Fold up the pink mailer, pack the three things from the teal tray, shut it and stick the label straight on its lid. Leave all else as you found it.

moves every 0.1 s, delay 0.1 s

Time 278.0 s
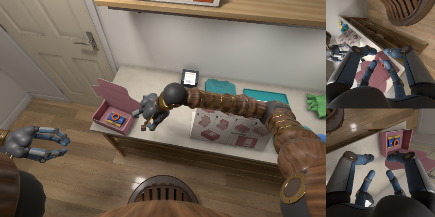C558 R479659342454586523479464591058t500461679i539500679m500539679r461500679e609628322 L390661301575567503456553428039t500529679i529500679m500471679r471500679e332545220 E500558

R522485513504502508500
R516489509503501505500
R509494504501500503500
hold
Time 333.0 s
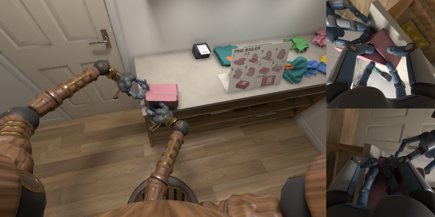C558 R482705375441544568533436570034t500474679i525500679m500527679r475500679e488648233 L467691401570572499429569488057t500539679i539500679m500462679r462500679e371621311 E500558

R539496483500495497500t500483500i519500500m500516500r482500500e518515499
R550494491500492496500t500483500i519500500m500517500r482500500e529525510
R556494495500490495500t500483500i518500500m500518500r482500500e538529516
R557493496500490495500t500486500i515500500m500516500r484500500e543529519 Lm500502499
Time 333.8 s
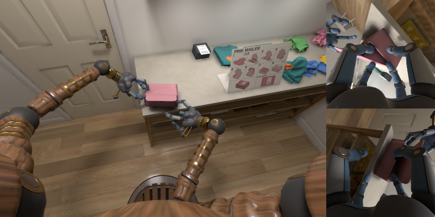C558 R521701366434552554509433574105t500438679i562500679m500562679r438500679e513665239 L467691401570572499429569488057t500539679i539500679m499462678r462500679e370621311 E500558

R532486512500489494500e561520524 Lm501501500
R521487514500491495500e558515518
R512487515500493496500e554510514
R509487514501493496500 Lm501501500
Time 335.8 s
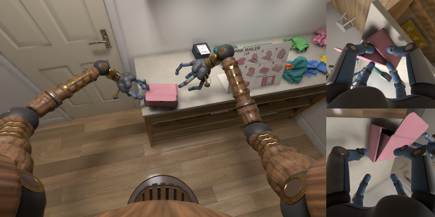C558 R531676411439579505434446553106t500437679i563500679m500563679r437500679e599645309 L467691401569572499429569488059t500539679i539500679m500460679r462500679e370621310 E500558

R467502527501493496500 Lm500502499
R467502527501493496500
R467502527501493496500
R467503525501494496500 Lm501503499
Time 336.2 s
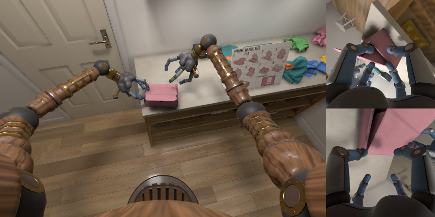C558 R516676423444583498425451544106t500437679i563500679m500563679r437500679e589632327 L467691400569572499428569488059t500539679i539500679m500460679r462500679e370621310 E500558

R469507519501495496500
R472510513501497497500
R477513505501499499500
R482515500 Lm500504499
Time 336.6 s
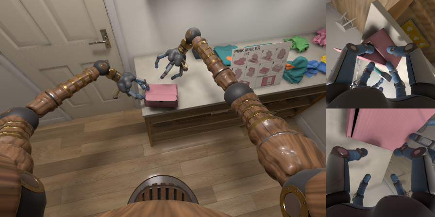C558 R502679433449586493419455537106t500437679i563500679m500563679r437500679e574620339 L467691400570572499429569488059t500539679i539500679m500460679r462500679e370621309 E500558

R486514499
R489510499
Lm501504499
hold
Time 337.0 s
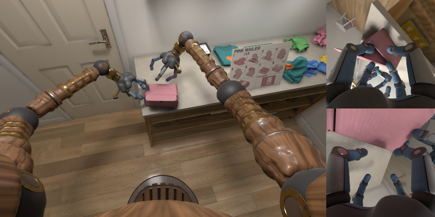C558 R494685434449586493419455537106t500437679i563500679m500563679r437500679e568619340 L467691400570572499429569488059t500539679i539500679m500461679r462500679e370621310 E500558

hold
hold
hold
R500505497
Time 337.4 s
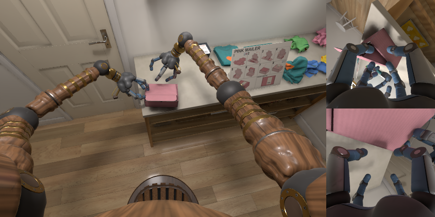C558 R494685434449586493419454537106t500437679i563500679m500563679r437500679e568620340 L467691400570572499429569488058t500539679i539500679m500461679r462500679e370621310 E500558

R499511495
R499511493e497499501
R500507493e499499501 L501498499
R501502495 L501494501
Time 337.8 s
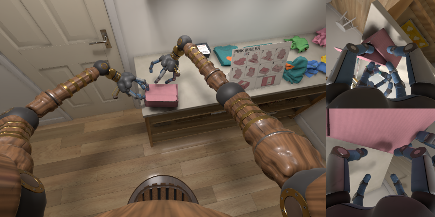C558 R493689432449586493419455537106t500437679i563500679m500563679r437500679e568621339 L467691400570572499429569488058t500539679i539500679m500462679r462500679e370621309 E500558

L500490503
L499488504
L498488504m500502499
L495487503
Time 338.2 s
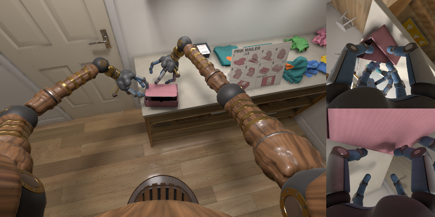C558 R493690431449586494419454537106t500437679i563500679m500563679r437500679e569622338 L466688402569572499429569488057t500539679i539500679m500463679r462500679e370619311 E500558

L490484503e497490505
L482481502e493488502
L477480500m500499500e491490499
L480483500m500498501e493492499
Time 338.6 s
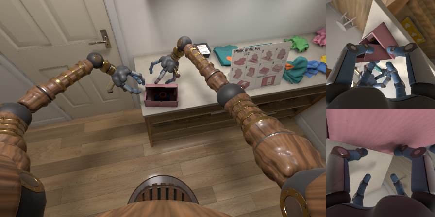C558 R493690431449586493419454537106t500437679i563500679m500563679r437500679e569622338 L460681403569572499428569488056t500539679i539500679m500464678r462500679e367615311 E500558

L486487498500499500500t500497500i498500501m500501501r504500500
L494490489501495500500t500491500i492500501m500507501r509500500
L500490478503488501500t500487500i488500500m500512500r513500500
L503488468504482500500t500487500i486500500m500513500r513500500e473504458
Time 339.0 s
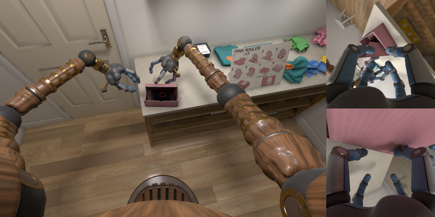C558 R493690431449586493419454537106t500437679i562500679m500563679r437500679e569622338 L455675401569572504429569485047t500533679i534500680m500466679r467500680e361613306 E500558

L504485462504479499500t500494499i493500499m500507499r506500499
R501499498 L505484459505478498500t500492497i488500495m500511495r512500495
L506484459505478497500t500496500i496500500m500504500r505500500
L508485461505479497500t500497499i495500498m500505498r505500498
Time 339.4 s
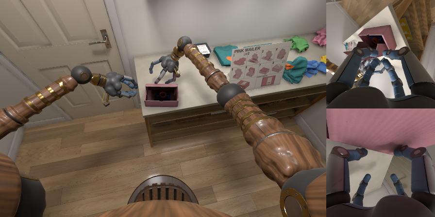C558 R494690432449586493419454537106t500437679i562500679m500563679r437500679e569622339 L456669386564570532438571468021t500521677i520500677m500479677r480500677e349615284 E500558

L512487467505479497500t500502501i503500501m500496502r498500501
Ri501499501 L515488472504479496500t500501500i500501500m500499500r501500500
L520489478504480497500t500494497i491500496m500508496r509500496e530548467
L526490485504480498500t500487494i482500491m500518491r518500491e532541487
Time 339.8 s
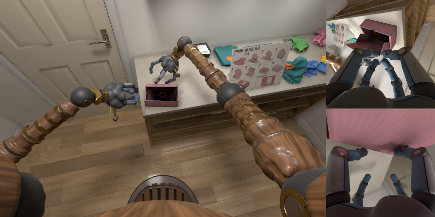C558 R494690432449586493419454537106t500437679i562501679m500563679r437500679e569622339 L461663373553564556454577456022t500520678i520500678m500479678r481500678e351630260 E500558

Ri502499500 L530491491503480499500t500501502i502500502m500498502r497500502e533535504
L534492496503480499500t500504503i505500503m500495503r495500503e539534518
Ri502498500 L539493500504479499500t500506503i508500504m500493504r491500504e546534529
L540494502504480499500i504500502m500497502e551532535
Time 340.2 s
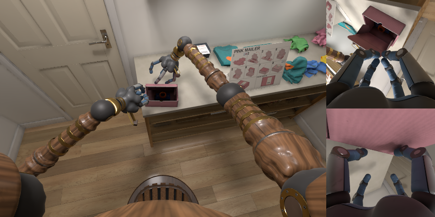C558 R493690432449586493419454537106t500437679i563501679m500563679r437500679e568622339 L473659371536559573471581449016t500518678i516500677m500483677r484500677e366646259 E500558

L539494502504481499500e552528535
L538495501505482499500e558527528
L537495501506483498500e568531514
Ri501498500 L535496501506484498500e572531501
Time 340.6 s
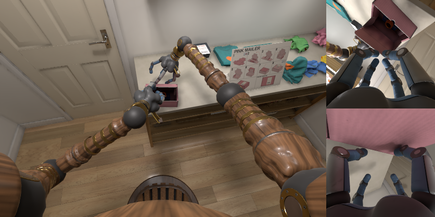C558 R493690432449586493419454537106t500437679i563500679m500563679r437500679e568622339 L489656372516553584489585449020t500520679i519500678m500480679r480500678e388659272 E500558

L529498500505487499500e564523494
L521499500503490500500e548515493
L511500499502495500500e525507496
hold
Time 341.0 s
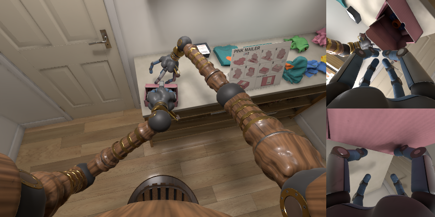C558 R493690432449586493419454537106t500437679i563500679m500563679r437500679e568622339 L499654373501548588500588452020t500520679i520500678m500480679r480500679e414669271 E500558

Ri500499500
hold
hold
hold
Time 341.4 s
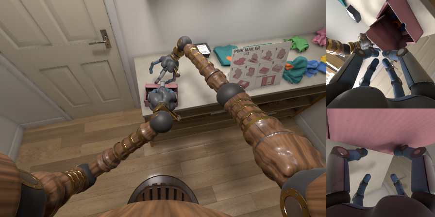C558 R493690432449586493419454537106t500437679i563500679m500563679r437500679e568622339 L499654373501547588500588453020t500520679i519500678m500480679r480500679e416670270 E500558

L500501499
hold
hold
L500502506
L500504514
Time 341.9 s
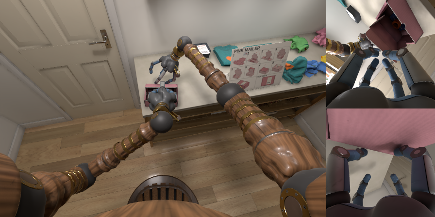C558 R493690432449586493419454537106t500437679i563500679m500563679r437500679e568622339 L499655373501547588500588453020t500520679i519500678m500480679r480500679e416670270 E500558

L500504517
L500503516
L501504512
L500505507
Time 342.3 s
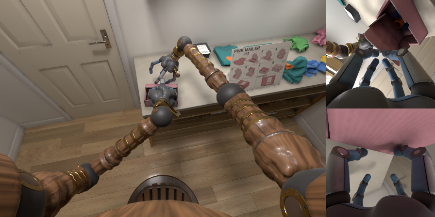C558 R493690432449586493419454537106t500437679i563500679m500563679r437500679e568622339 L499656381501547588499588453020t500520679i519500678m500480679r480500679e419670271 E500558

L499507499
L500511491
L500519484
Ri500501500 L499527481
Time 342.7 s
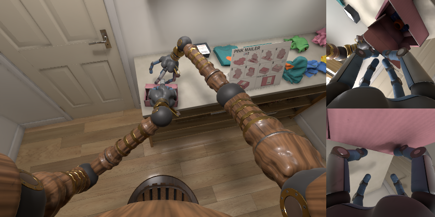C558 R493690432449586493419454537106t500437679i563499679m500563679r437500679e568622339 L499660381501547588500588453020t500520679i519500678m500480679r480500679e417670270 E500558

L499532481
L499534483i501500501
R500499498 L500534486
L500535488
